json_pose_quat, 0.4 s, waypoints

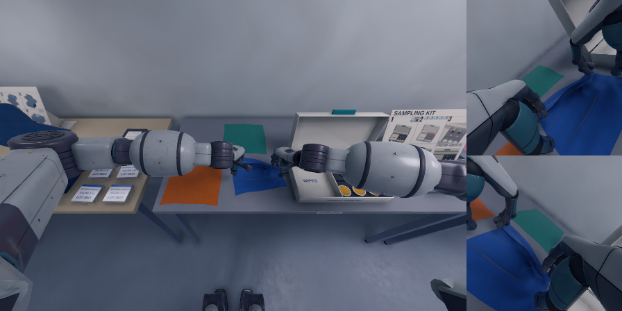R 560 -215 62, 2 1 -100, 98 21 2, 40, tips 21 28 153, 30 88 154, 6 88 154. L 568 -16 65, 2 -1 -100, -95 30 -2, 40, tips 21 -28 153, 30 -88 154, 6 -88 154. Base. Head 0 50. Camera 133 0 672, 64 0 -77, 0 -100 0
{"right": {"position": [0.560, -0.215, 0.062], "rotation": [0.004, 0.627, 0.779, 0.007], "gripper": 0.040, "thumb": [0.021, 0.028, 0.153], "index": [0.030, 0.088, 0.154], "middle": [0.006, 0.088, 0.154]}, "left": {"position": [0.568, -0.016, 0.065], "rotation": [0.005, -0.591, 0.807, -0.009], "gripper": 0.040, "thumb": [0.021, -0.028, 0.153], "index": [0.030, -0.088, 0.154], "middle": [0.006, -0.088, 0.154]}, "base": [0.000, 0.000, 0.000], "head": [0.000, 0.873]}

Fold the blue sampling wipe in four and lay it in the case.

{"right": {"position": [0.514, -0.217, 0.057], "rotation": [0.000, 0.624, 0.781, -0.002], "gripper": 0.041, "thumb": [0.021, 0.027, 0.153], "middle": [0.006, 0.089, 0.154]}, "left": {"position": [0.513, -0.018, 0.060], "rotation": [0.000, -0.591, 0.807, 0.001], "thumb": [0.022, -0.028, 0.153], "index": [0.030, -0.089, 0.155], "middle": [0.006, -0.089, 0.154]}, "head": [-0.002, 0.873]}
